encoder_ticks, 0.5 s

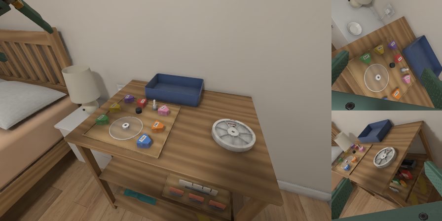R joints 2 80 45 91 -71 92 -58, 493 -457 1092, 57 75 -34, 69 -66 -31, 110. L joints 65 127 -10 127 -103 85 57, 400 458 1166, 70 29 -66, 65 -63 42, 110. Torso joints 185. Base. Head 24 37. Camera 218 34 1231, 73 32 -60, 41 -91 0
2072,2954,2562,3086,1235,3092,1388,110,2788,3489,1930,3498,875,3020,2693,110,185,0,0,2048,2321,2469

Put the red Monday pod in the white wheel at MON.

2073,2955,2561,3087,1235,3090,1390,110,2789,3488,1927,3497,875,3019,2691,110,185,32,128,2060,2321,2469
